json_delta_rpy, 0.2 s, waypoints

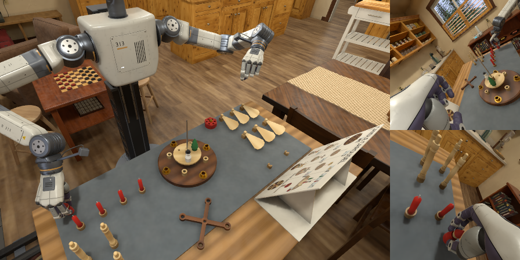R 484 -460 62, -1 0 -100, 87 -50 0, 13, tips 15 33 125, 24 61 125, 6 62 125, -10 41 59, -21 40 53. L 517 295 290, 19 -36 -91, -43 81 -41, 18, tips 17 -24 107, 17 -70 108, 7 -44 74, -10 -40 66, -21 -39 59. Base. Camera 1019 -356 746, -57 46 -68, 61 79 2

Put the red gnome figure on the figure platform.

{"right": {"position": {"x": 0.2, "y": 3.6, "z": 0.9}, "rotation": {"roll": 0.0, "pitch": 0.0, "yaw": -0.2}, "grip": 0.00, "thumb": {"thumb_x": 1.2, "thumb_y": 8.1, "thumb_z": -2.2}, "index": {"index_x": -0.9, "index_y": -4.4, "index_z": -1.1}, "middle": {"middle_x": -0.1, "middle_y": -3.5, "middle_z": -1.4}, "ring": {"ring_x": -1.0, "ring_y": 0.9, "ring_z": -1.9}, "little": {"little_x": 0.0, "little_y": 1.0, "little_z": -1.0}}, "left": {"position": {"x": -0.1, "y": 0.3, "z": 0.1}, "thumb": {"thumb_x": 0.0, "thumb_y": 0.1, "thumb_z": 0.1}, "index": {"index_x": -0.9, "index_y": -0.3, "index_z": -0.6}, "middle": {"middle_x": 0.0, "middle_y": 0.2, "middle_z": -0.8}, "ring": {"ring_x": -0.1, "ring_y": 0.0, "ring_z": -0.3}, "little": {"little_x": 0.3, "little_y": 0.0, "little_z": 0.0}}}
